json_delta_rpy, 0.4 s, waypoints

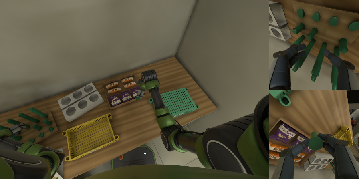R 510 -101 175, -25 32 -91, -88 32 35, 17, tips 0 -17 144, 12 18 146, -12 17 146. L 376 706 155, 50 -7 -86, -46 82 -33, 46, tips 0 32 145, 12 -31 146, -12 -31 147. Base. Camera 100 -7 973, 50 -7 -86, -14 -99 0

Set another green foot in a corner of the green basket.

{"right": {"position": {"x": 8.9, "y": -103.6, "z": -18.0}, "rotation": {"roll": -18.0, "pitch": -10.4, "yaw": 11.0}, "grip": 0.02, "thumb": {"thumb_x": 0.0, "thumb_y": 18.0, "thumb_z": -7.0}, "index": {"index_x": 0.0, "index_y": -17.8, "index_z": -6.8}, "middle": {"middle_x": 0.0, "middle_y": -17.4, "middle_z": -6.7}}, "left": {"position": {"x": -19.9, "y": 97.1, "z": -26.6}, "rotation": {"roll": 18.5, "pitch": 5.2, "yaw": 10.9}, "thumb": {"thumb_x": 0.0, "thumb_y": 0.2, "thumb_z": 0.0}, "index": {"index_x": 0.0, "index_y": -1.0, "index_z": -0.1}, "middle": {"middle_x": 0.0, "middle_y": -0.1, "middle_z": -0.1}}}
